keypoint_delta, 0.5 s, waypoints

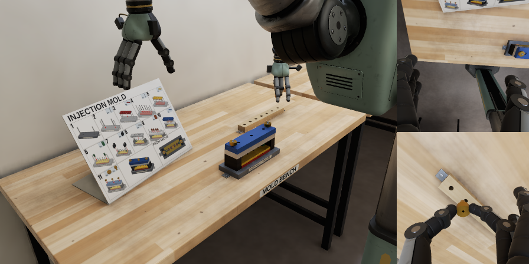R 344 547 1460, 0 100 -2, 6 -2 -100, 16, tips 0 -18 145, 23 80 144, 0 16 147, -23 80 144. L -137 242 815, 0 100 0, 73 0 69, 126, tips 0 76 145, 23 -74 147, 0 -74 147, -23 -74 147. Base. Camera 655, -2 45 89, 100 4 0

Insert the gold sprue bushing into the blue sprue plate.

R453457389499500487497501516t500507498i500497501m500488495r500498501 L500500499500500501500500501 B500499500
